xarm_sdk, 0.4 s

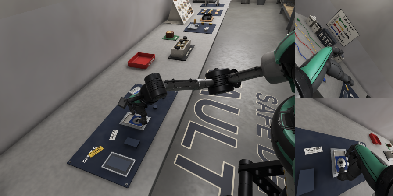R 549 -58 19, 1 1 -100, 83 -55 0, 26, tips 16 19 107, 16 75 108, 6 44 74, -10 41 64, -22 40 58. L 354 458 285, 71 -71 -1, -71 -71 3, 96, tips 15 12 123, 21 -106 124, 4 -106 125, -13 -107 122, -28 -104 102. Base. Camera 273 426 523, 35 -73 -59, -92 -40 -5
right.set_servo_cartesian([548.9, -57.5, 18.8, 179.8, -0.5, 56.4])
right.set_gripper_position(228)
right.move_thumb(16.5, 18.7, 106.8)
right.move_index(16.1, 75.3, 108.2)
right.move_middle(6.0, 43.6, 73.9)
right.move_ring(-9.7, 41.2, 64.4)
right.move_little(-21.7, 40.0, 58.3)
left.set_servo_cartesian([353.7, 458.0, 285.4, 109.8, -88.2, 25.2])
left.set_gripper_position(850)
left.move_thumb(15.0, 12.0, 123.1)
left.move_index(21.1, -105.6, 124.2)
left.move_middle(4.0, -106.2, 125.3)
left.move_ring(-12.6, -106.9, 121.5)
left.move_little(-28.1, -104.4, 102.2)
base.move(0.0, 0.0, 0.0)

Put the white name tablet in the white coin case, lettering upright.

right.set_servo_cartesian([551.2, -55.0, 21.3, 179.9, -0.5, 57.9])
right.set_gripper_position(188)
right.move_thumb(17.5, 23.8, 106.8)
right.move_index(17.1, 69.3, 108.2)
right.move_middle(6.0, 43.6, 74.1)
right.move_ring(-9.7, 40.2, 65.6)
right.move_little(-20.7, 38.9, 59.9)
left.set_servo_cartesian([353.6, 457.9, 285.4, 109.8, -88.2, 25.1])
base.move(0.1, 0.2, 0.0)
